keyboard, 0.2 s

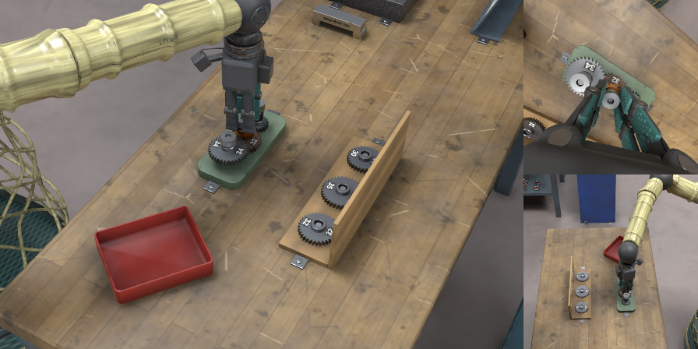R -12 958 1069, 0 100 0, 23 0 97, 24. Base. Camera 1042, 2 72 69, 100 -2 0

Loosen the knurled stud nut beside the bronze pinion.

> w1 z10
